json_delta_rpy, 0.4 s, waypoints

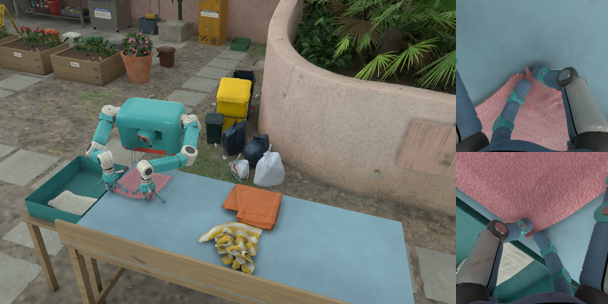R 586 -62 815, -7 3 -100, 98 -19 -7, 8, tips 0 -9 124, 92 0 112, 0 13 125, -93 0 111. L 626 162 814, -5 0 -100, 98 -20 -5, 7, tips 0 10 124, 96 0 109, 0 -11 123, -94 0 110. Base. Camera 2034 751 2095, -84 -10 -54, -15 99 5

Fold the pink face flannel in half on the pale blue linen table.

{"right": {"position": {"x": -1.1, "y": -0.4, "z": -1.8}, "rotation": {"roll": 0.0, "pitch": 0.1, "yaw": -0.1}, "grip": 0.00, "thumb": {"thumb_x": 0.0, "thumb_y": 14.0, "thumb_z": -6.4}, "index": {"index_x": 2.9, "index_y": 0.0, "index_z": -2.4}, "middle": {"middle_x": 0.0, "middle_y": -19.8, "middle_z": -10.4}, "ring": {"ring_x": -1.1, "ring_y": 0.0, "ring_z": -1.5}}, "left": {"position": {"x": -1.0, "y": 1.4, "z": -1.9}, "rotation": {"roll": 0.0, "pitch": 0.1, "yaw": 0.1}, "grip": 0.00, "thumb": {"thumb_x": 0.0, "thumb_y": -8.3, "thumb_z": -0.6}, "middle": {"middle_x": 0.0, "middle_y": 5.0, "middle_z": 0.9}, "ring": {"ring_x": -2.3, "ring_y": 0.0, "ring_z": -2.3}}, "base": {"forward": 0.2, "left": 0.0, "turn_left": 0.0}}
